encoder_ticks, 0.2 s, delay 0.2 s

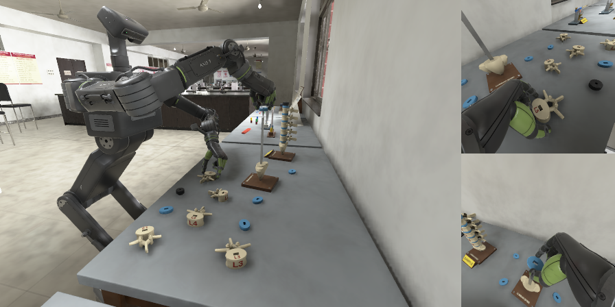R joints 91 24 -68 83 69 -70 67, 601 -1 308, 0 47 -88, 100 1 0, 15, tips 15 26 124, 15 67 125, 6 45 63, -10 42 56, -22 41 51. L joints 50 41 -76 118 42 -51 61, 388 1 24, -20 -39 -90, -90 45 0, 45, tips 15 -5 124, 15 -88 125, 6 -44 74, -10 -40 66, -21 -39 60. Torso joints 377. Base. Camera 687 -797 391, -24 92 -31, 97 25 -1
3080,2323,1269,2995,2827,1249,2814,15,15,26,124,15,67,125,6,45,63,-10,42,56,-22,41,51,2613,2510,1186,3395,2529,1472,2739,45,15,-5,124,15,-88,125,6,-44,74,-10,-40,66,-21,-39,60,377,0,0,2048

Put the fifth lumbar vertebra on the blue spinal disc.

3064,2323,1262,3007,2811,1260,2826,0,16,38,121,16,56,122,6,45,63,-10,42,56,-21,41,51,2603,2508,1181,3385,2518,1484,2737,45,15,-5,124,15,-88,125,6,-44,74,-10,-40,66,-22,-39,60,382,0,0,2048
